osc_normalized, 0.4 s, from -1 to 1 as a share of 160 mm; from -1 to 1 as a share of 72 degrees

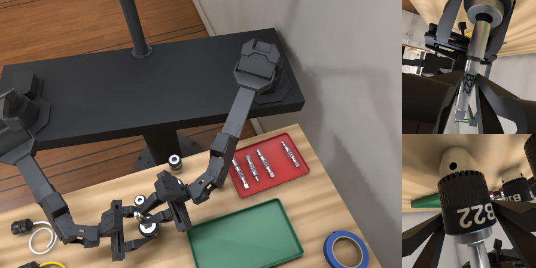R 560 3 75, -3 88 -47, -100 -4 0, 56. L 559 6 176, 24 -91 -33, 97 25 0, 16. Camera 737 149 865, -49 4 -87, 15 99 -4

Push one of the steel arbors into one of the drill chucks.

[0.000, 0.000, 0.000, 0.000, 0.000, 0.000, -0.57, -0.002, -0.004, -0.055, -0.014, 0.005, 0.003, 0.64]
